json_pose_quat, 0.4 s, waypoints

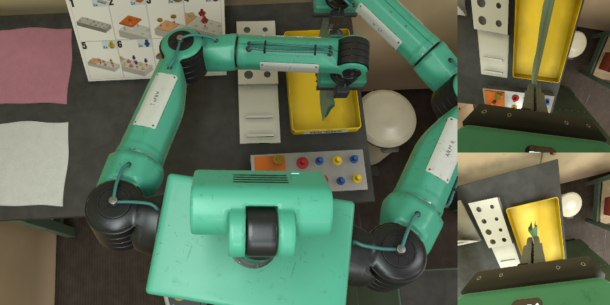R 693 -131 1053, 1 0 -100, 17 -99 0, 2. L 496 -162 1054, -1 0 -100, 16 -99 -1, 3. Base. Camera -10 30 2221, 26 4 -97, 16 -99 0
{"right": {"position": [0.693, -0.131, 1.053], "rotation": [0.001, -0.996, -0.084, -0.003], "gripper": 0.002}, "left": {"position": [0.496, -0.162, 1.054], "rotation": [0.003, -0.997, -0.079, 0.004], "gripper": 0.003}, "base": [0.000, 0.000, 0.000]}

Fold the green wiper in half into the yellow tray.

{"right": {"position": [0.717, -0.182, 1.040], "rotation": [0.000, -0.993, -0.116, -0.005], "gripper": 0.000}, "left": {"position": [0.521, -0.226, 1.040], "rotation": [0.002, -0.994, -0.111, 0.001], "gripper": 0.006}, "base": [0.000, 0.000, -0.001]}
